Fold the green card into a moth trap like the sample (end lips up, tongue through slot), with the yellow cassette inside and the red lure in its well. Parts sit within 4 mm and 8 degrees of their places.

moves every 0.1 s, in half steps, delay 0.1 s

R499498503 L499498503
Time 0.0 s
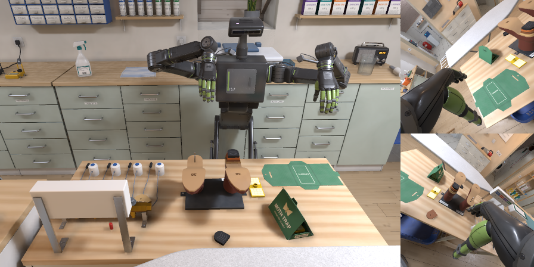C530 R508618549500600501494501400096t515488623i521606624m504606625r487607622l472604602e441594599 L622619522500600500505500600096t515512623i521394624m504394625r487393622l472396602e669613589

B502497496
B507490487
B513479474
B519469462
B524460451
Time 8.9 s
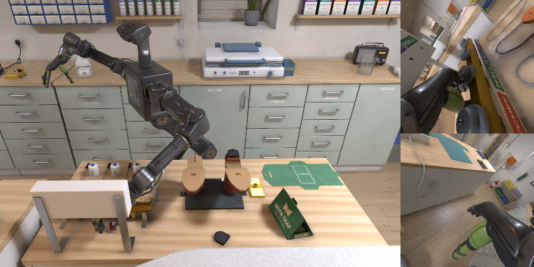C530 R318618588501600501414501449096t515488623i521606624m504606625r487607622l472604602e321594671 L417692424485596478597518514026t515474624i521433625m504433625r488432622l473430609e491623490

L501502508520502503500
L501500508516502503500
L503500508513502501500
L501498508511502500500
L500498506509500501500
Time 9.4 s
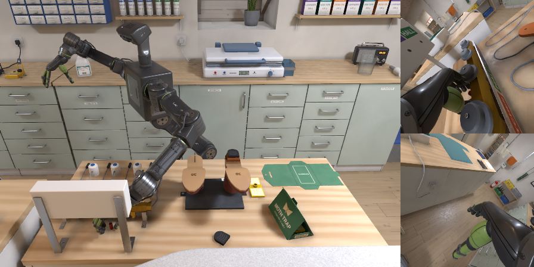C530 R318618588501600501414501449096t515488623i521606624m504606625r487607622l472604602e321594672 L417693426483598493597518515026t515474624i521433625m504433625r488432622l473430609e488623488

hold
hold
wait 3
L501494508t500495500i500504500m500504500r500505500l500505500
L503490514502502499500
L504492511t500495500i500505500m500504500r500505500l500505500
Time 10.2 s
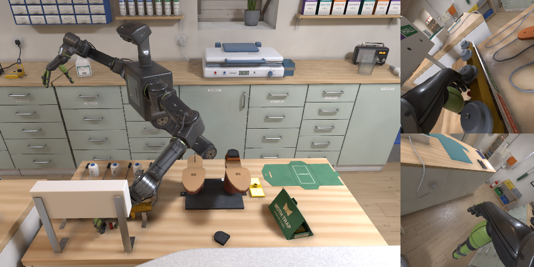C530 R318618588501600501414501449096t515488623i521606624m504606625r487607622l472604602e321594672 L417693427483598496597518516022t515471624i521435625m504435625r488435622l473433609e489623488

Lt500495500i500505500m500504500r500505500l500505500
Lt500496500i500505500m500504500r500505500l500505500
Lt500496500i500505500m500504500r500505500l500505500
Lt500495500i500505500m500505500r500505500l500505500
Lt500495500i500505500m500504500r500505500l500505500
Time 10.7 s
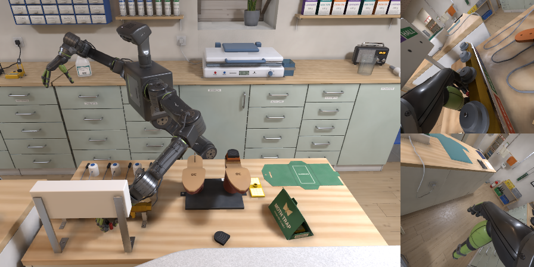C530 R318618588501600501414501449096t515488623i521606624m504606625r487607622l472604602e321594671 L418692428483598497597517515008t515465625i521442625m504441625r488443622l473441609e489623488

Lt500499500i500505500m500505500r500506500l500505500
Lt500497499i500502500m500501500r500504500l500504500
Lt500492497i500503498m500501499
Lt501486495i499504497m500502498
Lt501486495i499506497m500504498
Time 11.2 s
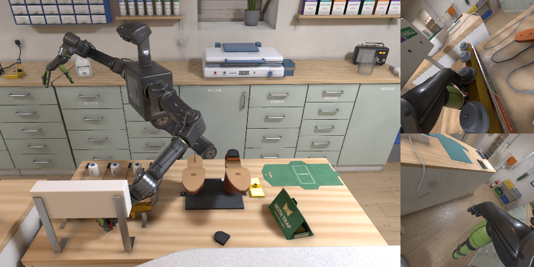C530 R318618588501600501414501449096t515488623i521606624m504606625r487607622l472604602e321594671 L418692428483598497597517515004t515463625i521445626m504442626r488449622l472447609e489623488

Lt501488496
L501496502498498501500t500493498i500504499
L500492500494498500500t500494498
L500488500487496500500
L499486498478496498500
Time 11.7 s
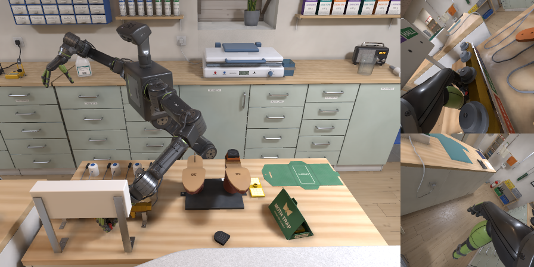C530 R318618588501600501414501449096t515488623i521606624m504606625r487607622l472604602e321594671 L418692427483598493597518516002t516461624i521446625m504442626r488449622l472447609e491623489

L499486496469494497500
L497478497463494497500
L498470501463494497500
L501458508468494499500t500492498m501505498e534492524
L501450515475494501500e534490528
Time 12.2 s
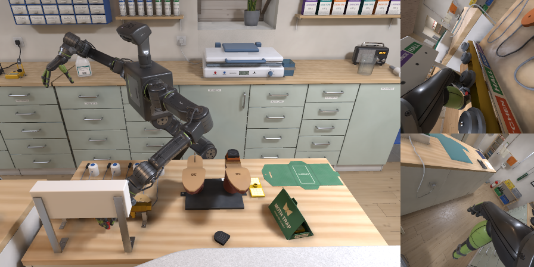C530 R318618588501600501414501449096t515488623i521606624m504606625r487607622l472604602e321594672 L417686425487592463597520515002t515461624i521446625m504442626r488449622l472447609e499621495

L504438522484496502500t500491497
L506430528492496503500i499505499l500501500
L505422530499494503500t500490497m500506498r500501500
L501418532505494502500m500506497
L497426533511496502500i500505498
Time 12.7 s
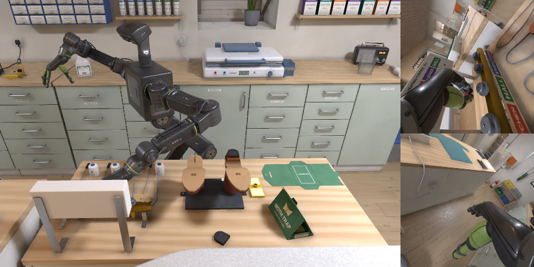C530 R318618588501600501414501449096t515488623i521606624m504606625r487607622l472604602e321594671 L418667431487587453595524518002t515461624i521446626m504442626r488449622l472448609e507617502

L493440533516496503500
L488446532516494503500
L485446533515494501500
L474446539516492503500
L461446549514492503500t500489496
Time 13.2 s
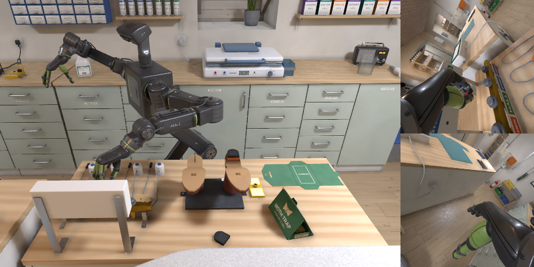C530 R318618588501600501414501449096t515488623i521606624m504606625r487607622l472604602e321594671 L416653439487592464594523525002t515461624i521447625m504442625r488450622l472448609e508616503

L452444554514490503500m501506497
L448442556517488505500
L442446558517488505500t500489496m501507497
L438450557514490503500i499505498
L433456555511492502500
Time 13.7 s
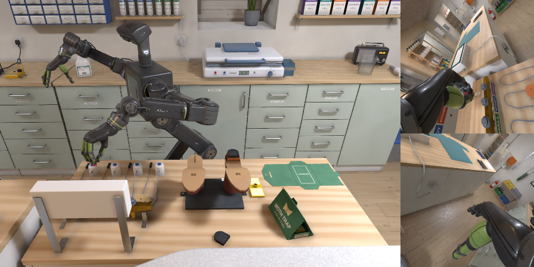C530 R318618588500600501414501449096t515488623i521606624m504606625r487607622l472604602e321594671 L403638454486596477590522538001t515461624i521447625m504442625r488450622l472448609e501616497

L428462554510492503500
L425466556508494504500
L425468556508494504500
L425470556508494504500e405504463
L426470553507494502500e403496470
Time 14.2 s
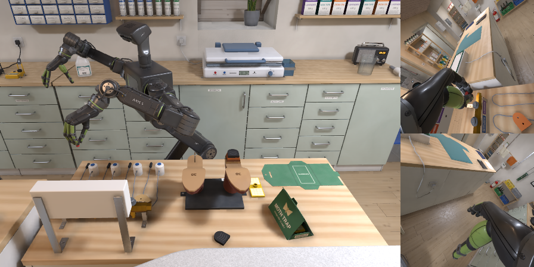C530 R318618588500600501414501449096t515488623i521606624m504606625r487607622l472604602e321593671 L382628470485598485586520547001t515461624i521447625m504442625r488450622l472448609e475620482

L430472552507494502500e404492476
L438474546507496502500e411494484
L462482531e446494492
hold
hold
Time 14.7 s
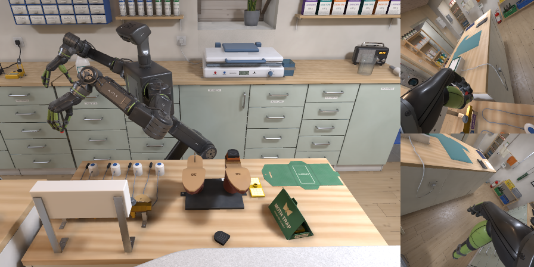C530 R318618588501600501414501449096t515488623i521606624m504606625r487607622l472604602e321593671 L366622481484598490584518551001t515461624i521447625m504442625r488450622l472448609e457618478

hold
hold
hold
hold
B498500499
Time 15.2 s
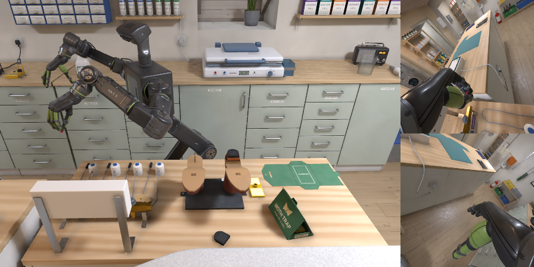C530 R318618588501600501414501449096t515488623i521606624m504606625r487607622l472604602e321594671 L366622481484598490584519551001t515461624i521447625m504442625r488450622l472448609e457618478

B494501498
B489503497
B485504496
B481504495
B477505493
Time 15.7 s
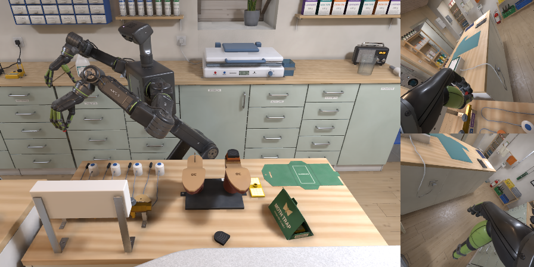C530 R322618590501600501414501449096t515488623i521606624m504606625r487607622l472604602e326593674 L369622483484598490585519550001t515461624i521447625m504442625r488450622l472448609e461618479

B473506492
B469507491
B465508490
B461509489
B458510488
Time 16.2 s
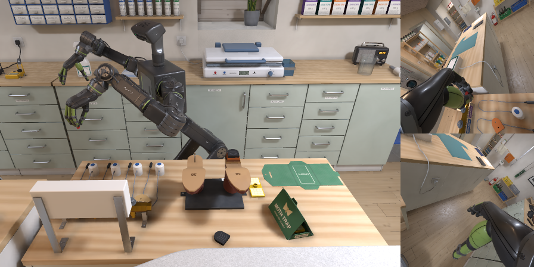C530 R338618600501600501412501453096t515488623i521606624m504606625r487607622l472604602e348594684 L382622491484598491586519547001t515461624i521447625m504442625r488450622l472448609e475618484

B454510487
B451511485
B448512484
B446513484
B443514484
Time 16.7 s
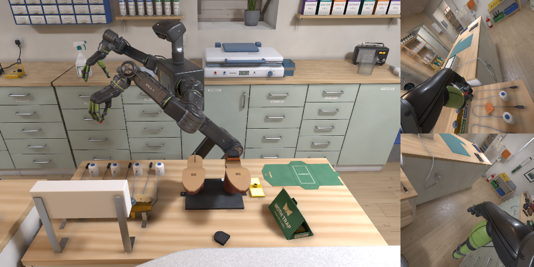C530 R364618613501600500410501457096t515488623i521606624m504606625r487607622l472604602e380594697 L402622502483598492589519542001t515461624i521447625m504442625r488450622l472448609e495618490

B440514483
B437514482
B436515481
B434516480
B433516480
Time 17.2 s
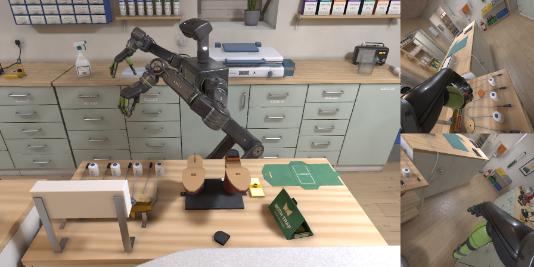C530 R398618628501600500407501464096t515488623i521606624m504606625r487607622l472604602e420594711 L428622515483598493591519536001t515461624i521447625m504442625r488450622l472448609e520618496

B431517480
B429517480
B428517479
B428517479
B428517479
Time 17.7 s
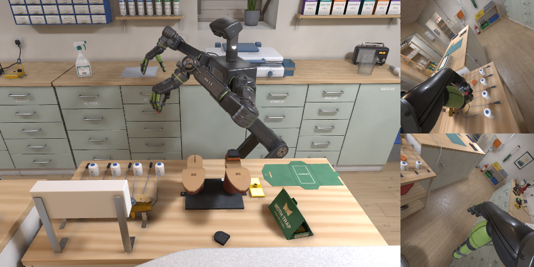C530 R438618642501600500404501471096t515488623i521606624m504606625r487607622l472604602e467594723 L459622526482598494594519529001t515461624i521447625m504442625r488450622l472448609e550618501

B428517479
B428517479
B428517479
B429517479
B430517479
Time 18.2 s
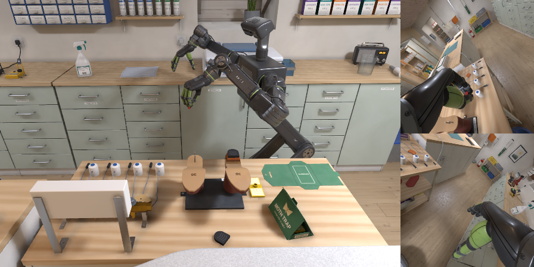C530 R480618653501600500402501479096t515488623i521606624m504606625r487607622l472604602e515594731 L492622536482598496596519521001t515461624i521447625m504442625r488450622l472448609e579618503

B431517480
B432516480
B434516481
Li500504498m500508496 B436515481
B438514482
